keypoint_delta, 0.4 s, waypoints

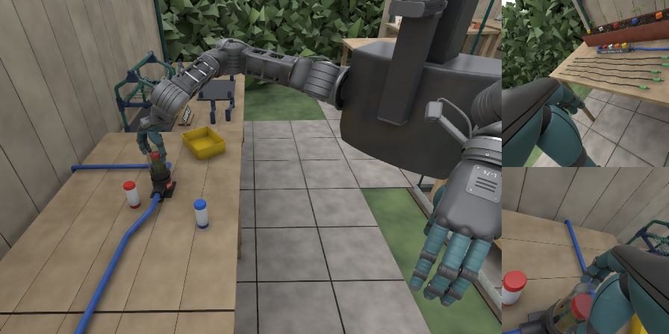R -298 472 754, -1 100 -1, -78 0 63, 63, tips 15 8 124, 24 86 125, 6 86 126, -10 40 66. L 237 331 262, -13 99 -3, 53 9 84, 96, tips 15 12 123, 21 -106 124, 4 -106 125, -13 -107 122. Camera 614, -1 57 82, 100 1 0

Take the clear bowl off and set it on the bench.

R501500498438501479560499532t500499500i500500500m500500500r500500500 L500499500499500500500500500
